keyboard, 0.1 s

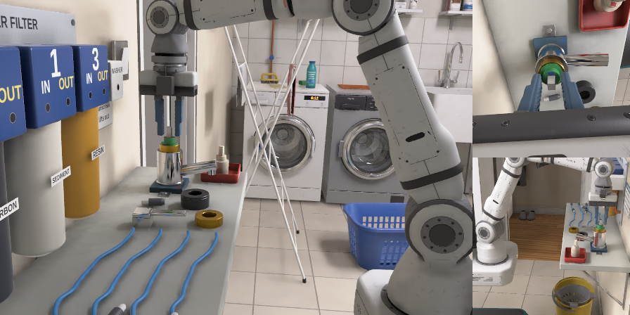R -135 184 921, 0 100 0, 100 0 -8, 26. Camera 311, 1 25 97, 100 -3 0

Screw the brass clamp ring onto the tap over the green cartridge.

> d1 r8 s2 q1 z40
